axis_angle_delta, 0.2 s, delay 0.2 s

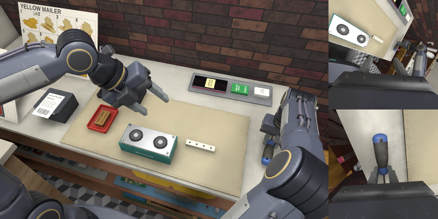R 559 -365 835, 0 0 -100, 9 100 0, 26. L 386 -10 1106, 29 -50 -82, 41 -71 57, 60. Base. Camera 69 -184 1542, 56 25 -79, 37 -93 -4

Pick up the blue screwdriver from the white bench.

right position: -0.7 1.6 7.5; rotation: 0.59 0.36 -0.73 4.1; gripper: 0.0
left position: 0.0 0.0 0.0
base: 0.0 0.0 0.0
